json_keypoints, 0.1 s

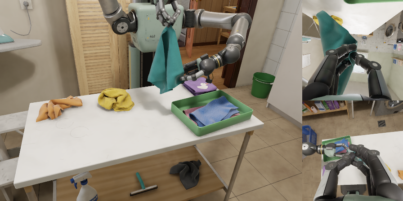R 552 -165 1207, 61 0 -79, -7 -100 -5, 0, tips 0 -2 142, 23 0 144, 0 14 149, -23 0 143. L 608 -121 987, -12 -92 -38, 99 -13 0, 0, tips 0 4 143, 23 0 144, 0 -12 148, -23 -1 145. Base. Camera 1327 -592 1374, -78 36 -51, 40 92 3
{"right": {"points": [478.8, -164.7, 1302.0, 552.6, -155.3, 1207.4, 551.3, -175.2, 1206.5], "thumb": [0.0, -1.7, 142.3], "index": [23.0, 0.4, 144.4], "middle": [0.0, 14.0, 148.8], "ring": [-23.0, -0.3, 143.4]}, "left": {"points": [622.2, -10.8, 1032.3, 617.5, -122.4, 987.2, 597.7, -119.8, 987.3], "thumb": [0.0, 4.4, 143.0], "index": [23.0, 0.3, 144.1], "middle": [0.0, -11.7, 147.7], "ring": [-23.0, -1.2, 145.0]}, "base": [0.0, 0.0, 0.000]}

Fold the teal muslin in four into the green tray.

{"right": {"points": [478.0, -166.2, 1303.0, 551.3, -156.6, 1207.9, 550.1, -176.6, 1207.1], "thumb": [0.0, 4.7, 139.1], "index": [23.0, 1.1, 144.4], "middle": [0.0, 0.3, 143.4], "ring": [-23.0, -0.4, 143.3]}, "left": {"points": [620.1, -9.5, 1034.7, 616.0, -120.6, 988.6, 596.2, -118.1, 988.6], "thumb": [0.0, -2.9, 139.5], "index": [23.0, -0.3, 144.1], "middle": [0.0, -1.0, 143.5], "ring": [-23.0, 0.8, 144.2]}, "base": [0.0, 0.2, 0.001]}
